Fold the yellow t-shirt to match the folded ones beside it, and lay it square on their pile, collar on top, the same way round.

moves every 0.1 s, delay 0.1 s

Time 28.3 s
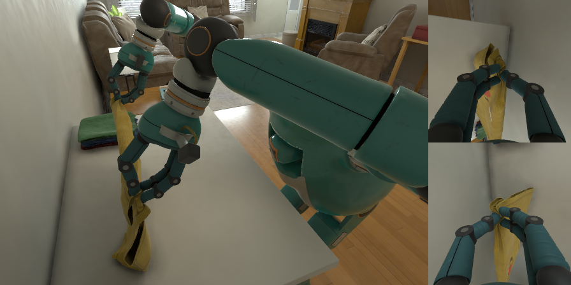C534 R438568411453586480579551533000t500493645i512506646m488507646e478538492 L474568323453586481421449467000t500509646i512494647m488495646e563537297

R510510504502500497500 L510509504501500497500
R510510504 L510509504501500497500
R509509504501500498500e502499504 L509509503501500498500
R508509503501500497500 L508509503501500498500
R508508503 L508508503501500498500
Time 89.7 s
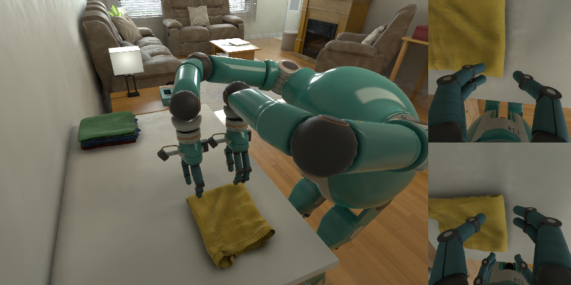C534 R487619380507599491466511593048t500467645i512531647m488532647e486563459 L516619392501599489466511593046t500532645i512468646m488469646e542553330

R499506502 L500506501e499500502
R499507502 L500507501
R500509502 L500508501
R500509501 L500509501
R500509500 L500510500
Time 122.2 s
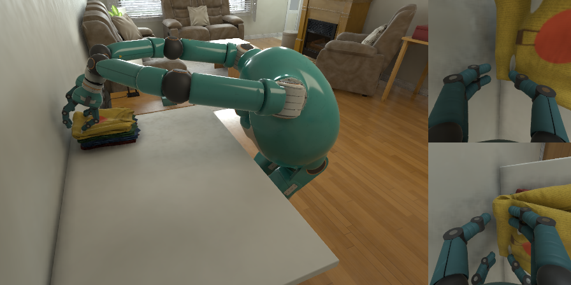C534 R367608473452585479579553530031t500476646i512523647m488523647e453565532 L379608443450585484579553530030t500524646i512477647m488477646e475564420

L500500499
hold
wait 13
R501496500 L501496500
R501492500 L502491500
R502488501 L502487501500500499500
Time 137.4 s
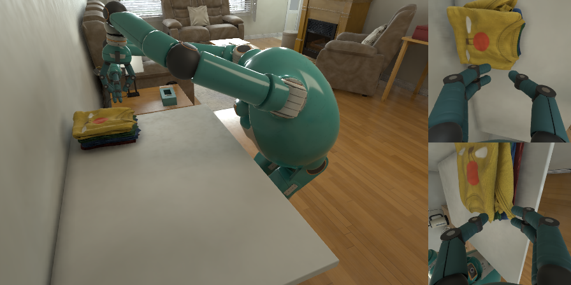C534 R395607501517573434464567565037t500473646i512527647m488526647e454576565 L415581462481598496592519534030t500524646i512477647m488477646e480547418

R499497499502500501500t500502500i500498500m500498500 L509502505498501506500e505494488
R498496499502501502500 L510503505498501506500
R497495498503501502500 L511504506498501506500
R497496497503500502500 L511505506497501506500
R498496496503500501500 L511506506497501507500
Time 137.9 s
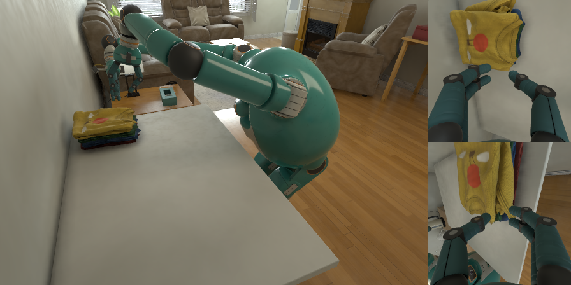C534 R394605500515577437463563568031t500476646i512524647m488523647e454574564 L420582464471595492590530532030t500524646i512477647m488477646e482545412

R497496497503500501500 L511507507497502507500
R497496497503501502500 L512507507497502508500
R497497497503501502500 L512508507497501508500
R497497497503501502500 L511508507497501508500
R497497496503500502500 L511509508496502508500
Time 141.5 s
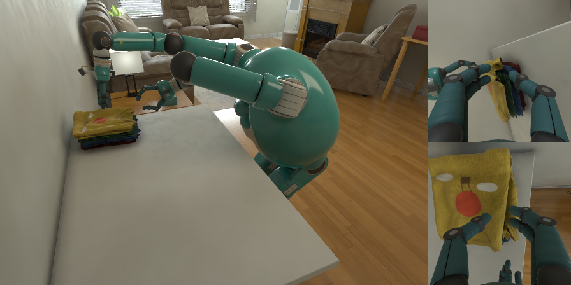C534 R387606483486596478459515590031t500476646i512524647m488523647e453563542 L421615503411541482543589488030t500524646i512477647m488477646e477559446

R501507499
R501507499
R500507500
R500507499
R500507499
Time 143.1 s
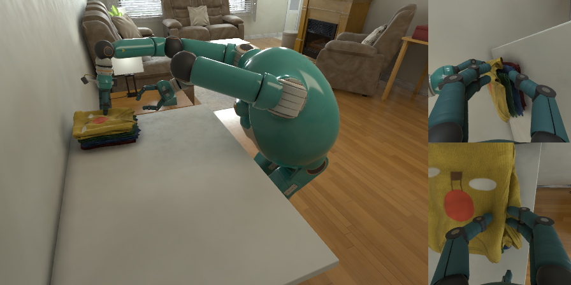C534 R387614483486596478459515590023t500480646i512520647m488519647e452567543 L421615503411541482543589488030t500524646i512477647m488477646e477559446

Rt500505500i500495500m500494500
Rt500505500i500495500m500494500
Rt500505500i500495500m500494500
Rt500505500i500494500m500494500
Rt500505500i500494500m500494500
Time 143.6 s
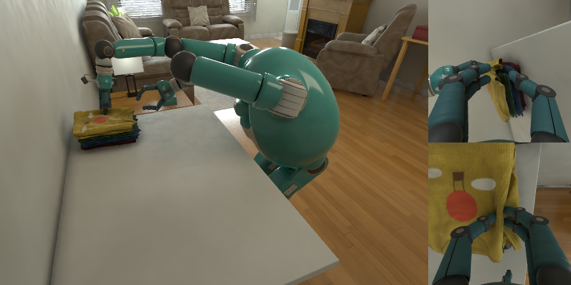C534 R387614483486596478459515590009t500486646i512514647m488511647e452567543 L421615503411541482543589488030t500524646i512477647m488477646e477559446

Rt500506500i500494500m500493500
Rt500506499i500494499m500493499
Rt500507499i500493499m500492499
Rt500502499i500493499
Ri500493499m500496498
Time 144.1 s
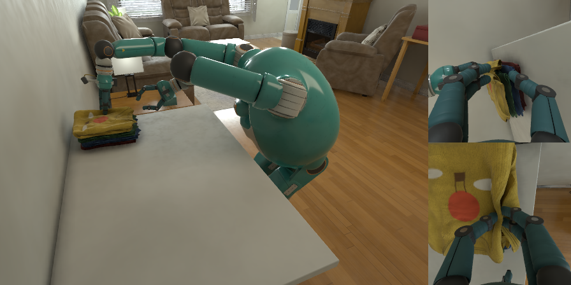C534 R387614483486596478459515590001t500489647i512508648m488507649e452567543 L421615503411541482543589488030t500524646i512477646m488477646e477559446

Rt500503498i500492499
Rt500512496i500493497m500490496
Rt500520491i500488493m500484493
Rt500527486i500482490m500478489
Ri500482490
R499500501t500525486
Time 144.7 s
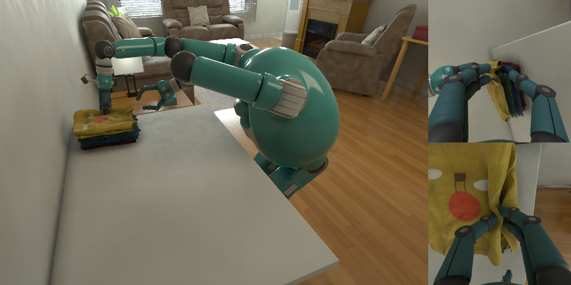C534 R387614483486596478459515590000t500491646i512505647m488505648e452567543 L421615503411541482543589488030t500524646i512477647m488477646e477559446

hold
hold
R500501500
R500501501
hold
hold
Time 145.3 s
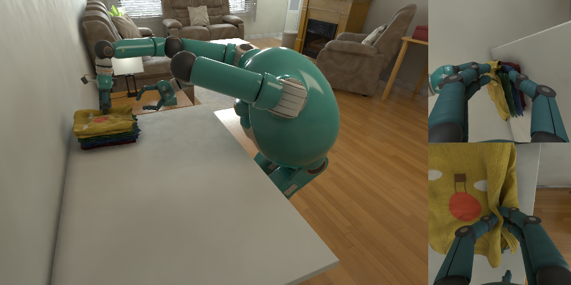C534 R387614483486596478459515590000t500491646i512505647m488505648e452567543 L421615503411541482543589488030t500524646i512477647m488477646e477559446

hold
R499500501
hold
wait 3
R500498500
R500496500
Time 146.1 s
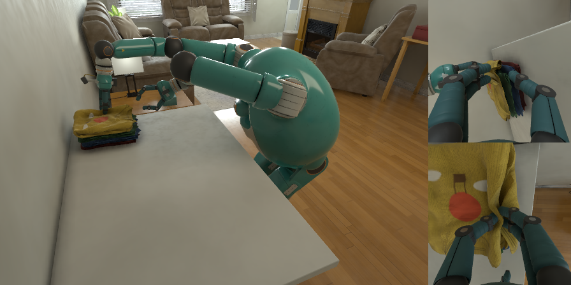C534 R387614483486596478459515590000t500491646i512505647m488505648e452567543 L421615503411541482543589488030t500524646i512477647m488477646e477559446

R500494500499500499500
R500493500
R500491499498500500500
R499490498498499500500
R499490499499499499500
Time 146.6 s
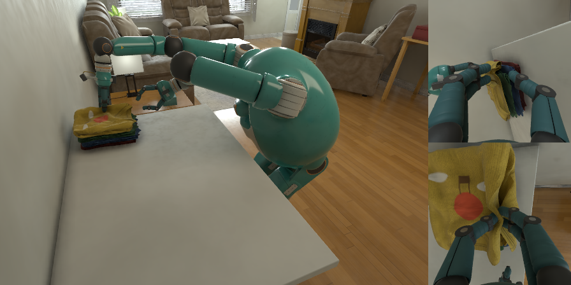C534 R387611483486596476459517590000t500491646i512505647m488505648e452566543 L421615503411541482543589488030t500524646i512477646m488477646e477559446

R499490498499500499500
R499490497498500499500
R499490497
R499490497498499500500
R499490496
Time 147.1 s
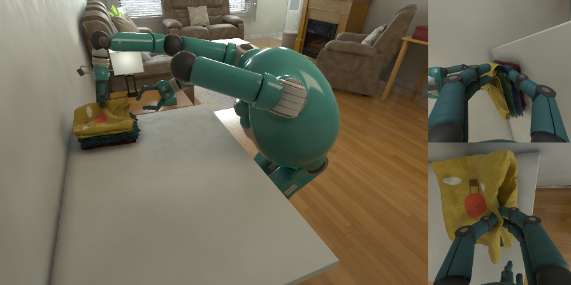C534 R386605482488596473459520589000t500491646i512505647m488505648e453564540 L421615503411541482543589488030t500524646i512477646m488477646e477559446

R499491496498500499500
R499492495
R498493495499500499500
R499493495
R499494496499500500500
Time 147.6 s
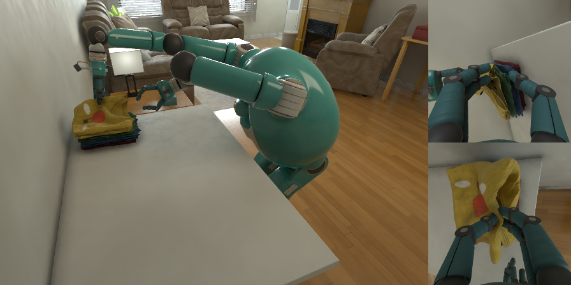C534 R386601480490595470458523588000t500491646i512505647m488505648e454562535 L421615503411541482543589488030t500524646i512477647m488477646e477559446

R499495497
R499498498499499500500
R500499499
hold
hold
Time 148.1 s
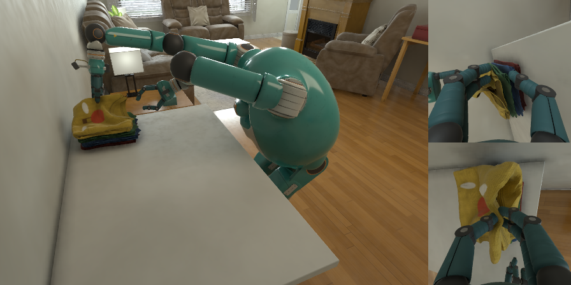C534 R385599478490594469458524587000t500491646i512505647m488505648e454561532 L421615503411541482543589488030t500524646i512477647m488477646e477559446

hold
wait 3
L499496499503499501500t500503500i500497500m500497500
L498492498505498503500t500511500i500489500m500489500
L496488496507497504500t500519500i500481500m500481500
L496486496508496504500t500524500i500476500m500476500
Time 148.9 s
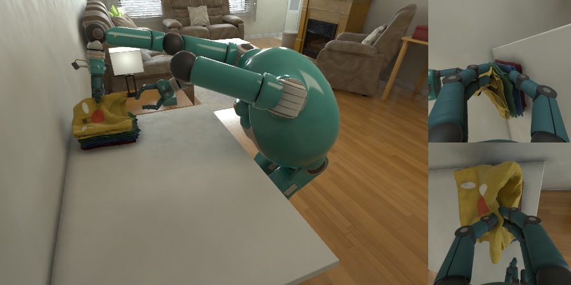C534 R385599478490594469458524587000t500491646i512505647m488505648e454561532 L420613502410540482542591492036t500528646i512474647m488474646e477558445

L495485495510495504500
L495485494511495505500
L494485493511494506500
L493485493512494506500i500498500
L492486493513494506500
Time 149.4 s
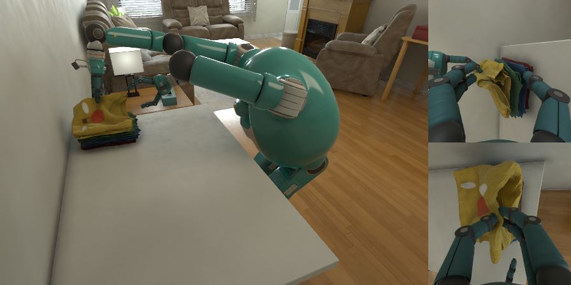C534 R385599478490594469458524587000t500491646i512505647m488505648e454561532 L418605499408535481533593513083t500551646i512451647m488451646e477557442

L492487492513493506500
L492490492513493506500
L492492492513494506500e500498496
L492495492512495506500e502492498
L492496492510495506500e501496498
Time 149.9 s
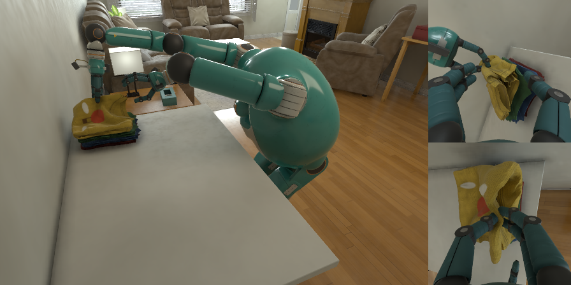C534 R385599478490594469458524587000t500491646i512505647m488505648e454561532 L413599495407530478520590539084t500551646i512450647m488450646e476557438

L492498492508496505500e499502496
L491499492508497504500e498505494
L492499492508497504500e499502496
L493499492507497504500e500499498
L493498493506497504500e501496499
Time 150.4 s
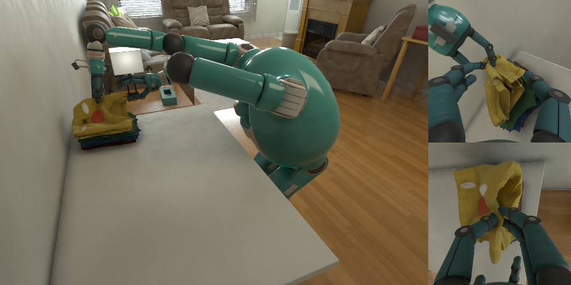C534 R385599478490595469458524587000t500491646i512505647m488505648e454561532 L409598491406525475508583555084t500551646i512450647m488450646e476557436

L494500494505498503500e501496501
L495500495504498503500
L495500496504498502500
hold
hold
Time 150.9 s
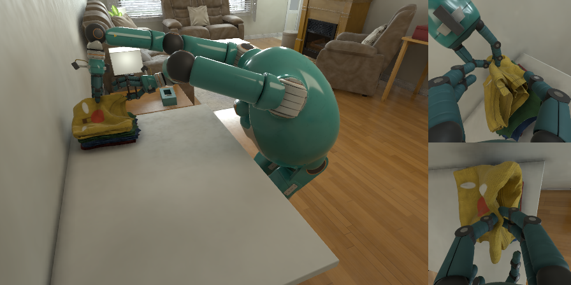C534 R385599478490594469458524587000t500491646i512505647m488505648e454561532 L406597487406522473501578562084t500551646i512450647m488450646e476556436

hold
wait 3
L499500499
L497500498
L495500497
R500500500499500499500 L495500496
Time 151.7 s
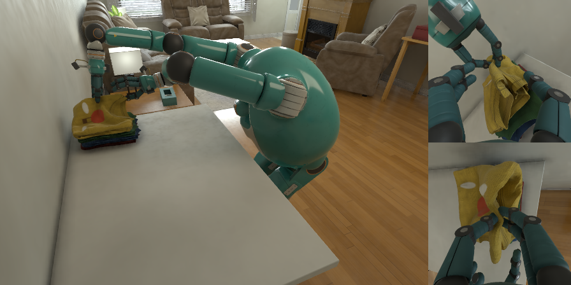C534 R385599478490594469458524587000t500491646i512505647m488505648e454561532 L405597487406522473501578563084t500551646i512450647m488450646e476556436

R500501500 L495500496
R500501500499500500500 L495500496
R500501500499500500500 L496500496
L497500495
R501501500498499499500 L497500495
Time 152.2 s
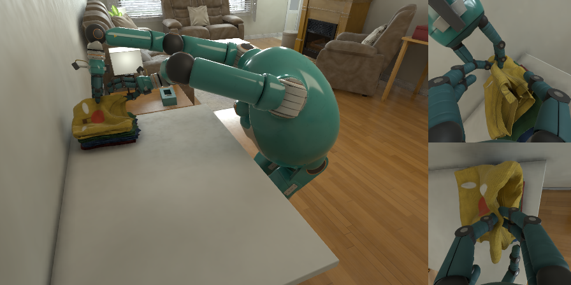C534 R385599478491594467458526587000t500491646i512505647m488505648e454561532 L402597485406522473500578563084t500551646i512450647m488450646e476556434

R501502500497499499500 L498501495
R501503500497500499500 L500501495
R502503499497499499500 L501502494
R503504498496499498500 L502502492
R502505499496499498500 L503503491
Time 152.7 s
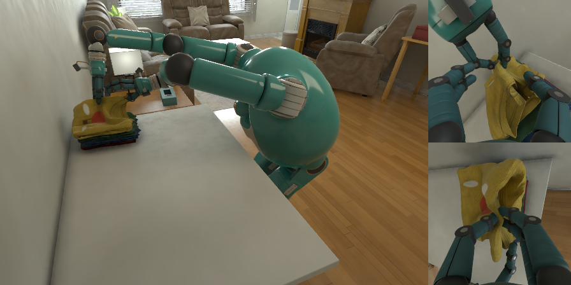C534 R386600477493592462457531585000t500491646i512505647m488505648e453563535 L402597481406522473501578563084t500551646i512450647m488450646e476556431

R502505499496499498500 L503504492
R502505499496499499500 L502504493
R502504500497499499500 L502504495
R502504500497499499500 L502504496
R502504500497500499500 L502504495
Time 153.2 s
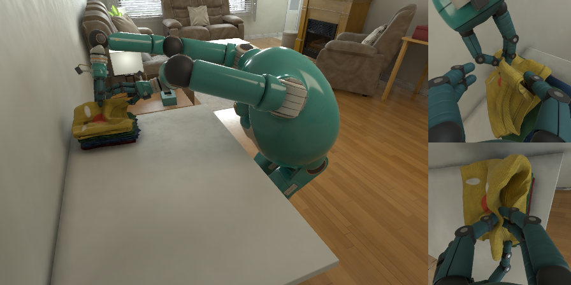C534 R387602477496590456457538582000t500491646i512505647m488505648e453566539 L403599478406522473501578563084t500551646i512450647m488450646e476556428

R502504500497500498500 L501505496
R502503500497499498500 L501505497
R501503501498499499500 L501505497
R501503501498499500500 L501504497
R501502501498500499500 L501504498
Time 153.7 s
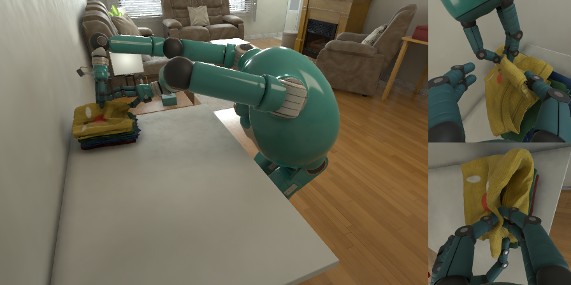C534 R388605477499587451456543579000t500491646i512505647m488505648e452568543 L404602476406522473501578563084t500551646i512450647m488450646e476558426

R501502501498500499500 L501503498
R501502500 L501503499
hold
hold
L500500500
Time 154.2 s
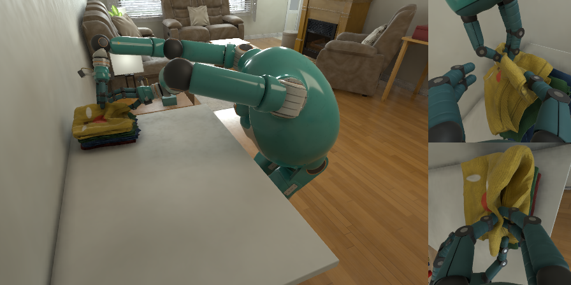C534 R389605477500587450457545578000t500491646i512505647m488505648e452569544 L404603475406522473500578563084t500551646i512450647m488450646e476558426

hold
Ri500483491
R500500501t500516491i500490494m500487493
Rt500501497i500504498m500503497
R500499502501500500500t500490499i500513499m500513498
R500499502t500488500i500514500m500514499
R499499502t500488501i500512501m500513500
R499500503501500501500t500495501i500505501m500506501
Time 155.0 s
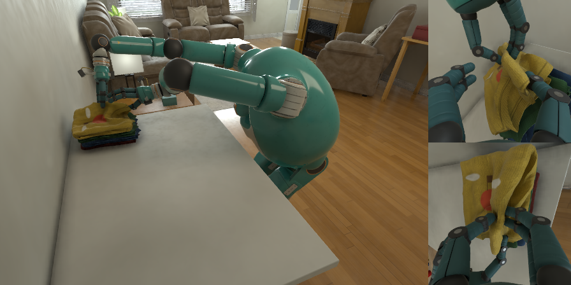C534 R389605478500587451457544579018t500482645i512517646m488516646e452569544 L404603475406522473500578563084t500551646i512450647m488450646e476558426

R499499502t500499500
R499499502t500501500i500499500m500499500
R499500502501500500500m500499500
R499500502
hold
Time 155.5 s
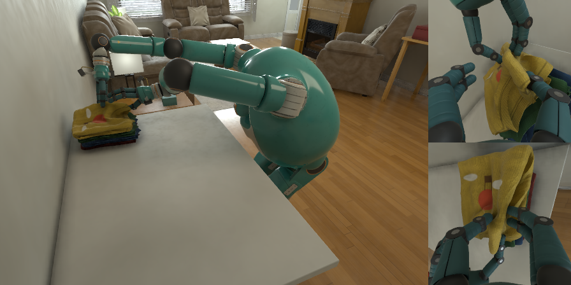C534 R388605479499588452457543579023t500480645i512519647m488519647e452568544 L404603475406522473500578563084t500551646i512450647m488450646e476558426

hold
hold
R501499500502501501500t500505500i500495500m500495500
R501497500505502502500
R501496500506502503500t500505500i500495500m500495500
R502497499506501503500t500505500i500495500m500495500
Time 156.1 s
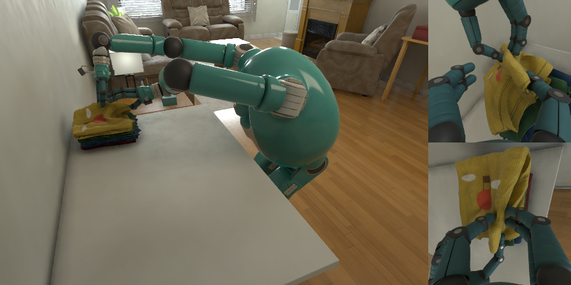C534 R388604480496590456457538582015t500484645i512516647m488515647e452567544 L404603475406522473500578563084t500551646i512450647m488450646e476558426

R501498501507501503500t500505500i500495500m500495500
R501497500506501502500t500505500i500495500m500495500
R501498500503501501500t500505500i500495500m500495500
R501500500t500505500i500495500m500494500
Rt500506500i500494500m500494500
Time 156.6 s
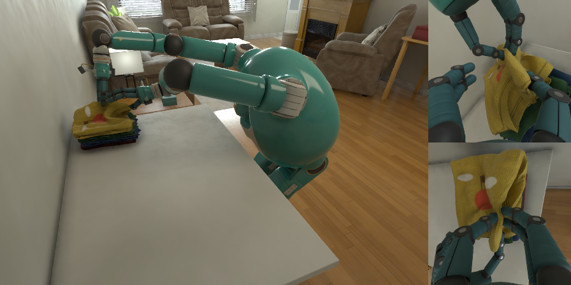C534 R389603480492593464457529586003t500490646i512510647m488510647e453564543 L404603475406522473500578563084t500551646i512450647m488450646e476558426

Rt500507499i500493499m500493499
Rt500502499i500492499m500491499
Rt500505498i500495498m500495498
Rt500514494i500489495m500489495
Rt500523489i500484492m500483491
Rt500528484i500479489m500478488
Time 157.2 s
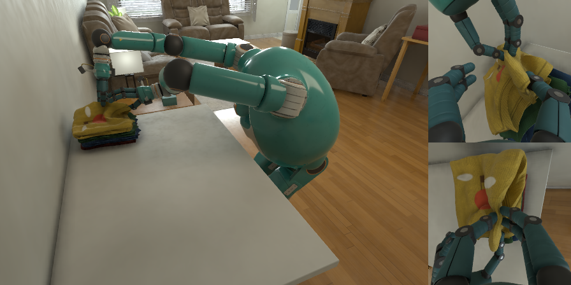C534 R389603480492593464457529586001t500490647i512507648m488508649e453564543 L404603475406522473500578563084t500551646i512450647m488450646e476558426

hold
Rt500527485
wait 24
R500499500
R500497500499500499500 L500501500
R500496500498499499500 L501502499
R500496500497499499500 L501502499
R499495501497500499500 L501502499
R499495501497500499500 L501502500
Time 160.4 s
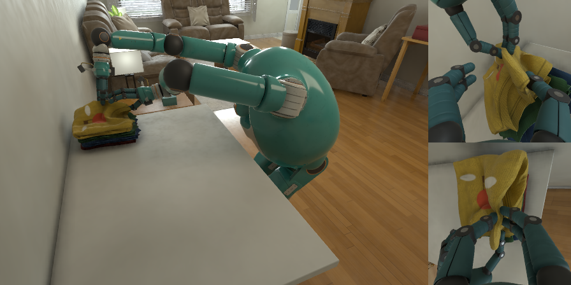C534 R389601480494592461457533584000t500490647i512507648m488508648e453564543 L405604475406522473500578563084t500551646i512450647m488450646e476558426

R500496500497499499500m500478489 L502501500
R500498501497499498500 L503501499
R500499501496499498500 L503501499
R500500501495499498500 L503501499
R499500502495499498500 L504501500
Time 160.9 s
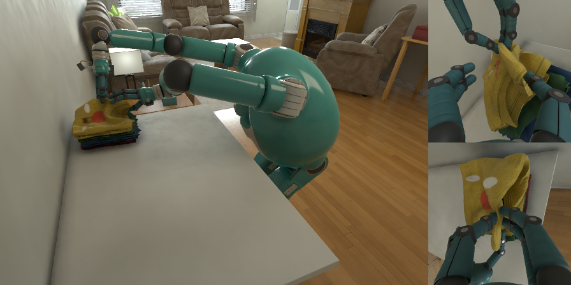C534 R389600480497590456457538582000t500490647i512507648m488508648e453565543 L406605475406522473501578563084t500551646i512450647m488450646e476559425

R499500503495499498500 L504500500
R500500503496499499500 L504500500
R501501503496499499500 L504500500e502492503
R501501502497499499500 L504500500e503489504
R500501502498499499500 L503500500e502492505
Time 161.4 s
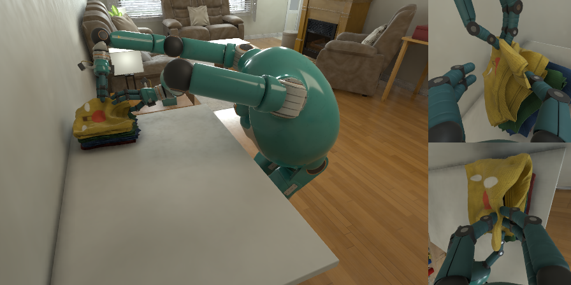C534 R389600481500586449457546577000t500490647i512507648m488508648e452567546 L408605474406522473500578563084t500551646i512450647m488450646e476557426

L502500499500500500500
R500499499499500499500 L500499500
hold
hold
hold
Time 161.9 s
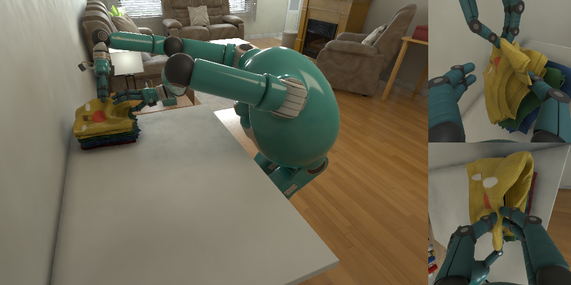C534 R389600481502585447457549576000t500490647i512507648m488508648e452568546 L409605474406522473500578563084t500551646i512450647m488450646e476555427

hold
R500501501499500500500
R500502502498500499500
R499503504497499498500
R499503504497499498500
R499505504497499498500
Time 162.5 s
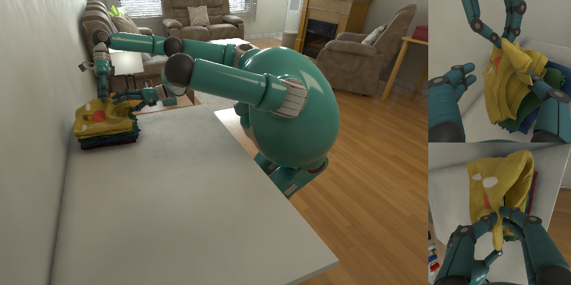C534 R389600482503583444457551574000t500490647i512507648m488508648e452569547 L409605475406522473500578563084t500551646i512450647m488450646e476555427

R499505504496499498500
R499505504495499497500
R499506504495499497500
R499508504495499497500
R498508505495499497500
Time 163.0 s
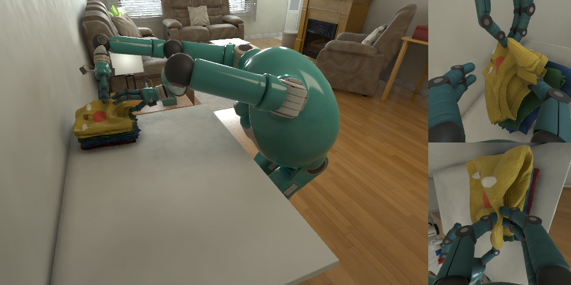C534 R388603484508578438458559569000t500490647i512507648m488508648e452572547 L409605475406522473500578563084t500551646i512450647m488450646e476555427

R499508504494499497500
R499509504494499496500
R498508504495498496500
R499507502495498497500
R500507500496499498500i500480490
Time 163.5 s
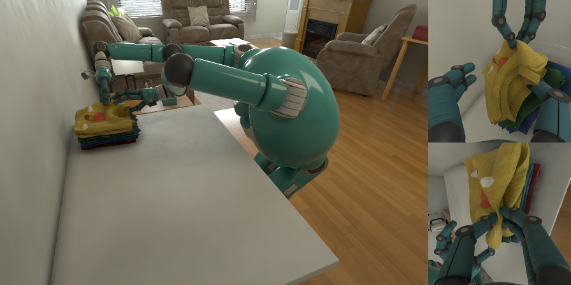C534 R388607486515571431461568562000t500490647i512507648m488508648e451575543 L409605475406522473500578563084t500551646i512450647m488450646e476555427

R500507501497500499500
R500505500498500499500
R500505501498500499500
R501503499498499499500
R501503501
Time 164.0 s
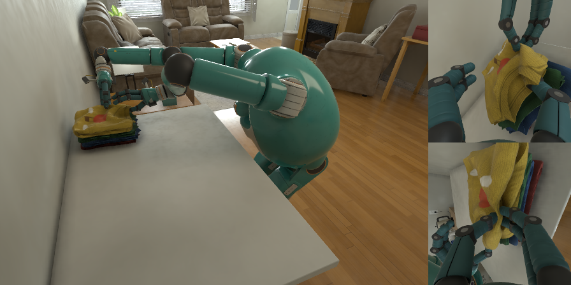C534 R388611486517566427462573557000t500490647i512507648m488508648e451577539 L409605475406522473500578563084t500551646i512450647m488450646e476555427

R500501500499500500500
R500501500
hold
hold
hold
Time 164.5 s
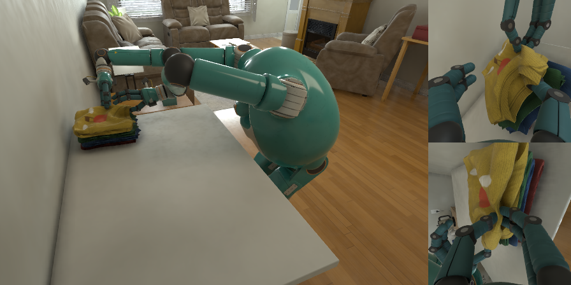C534 R388611486518565426462574556000t500490647i512507648m488508648e451578540 L409605475406522473500578563084t500551646i512450647m488450646e476555427

hold
R499499501t500522488i500485492m500483491
R499499501500500501500t500506495i500499497m500498496
R500499500t500491498i500512499m500511498
R500499501500500501500t500487499i500515499m500514499
R500498501500500501500t500485500i500516500m500515500
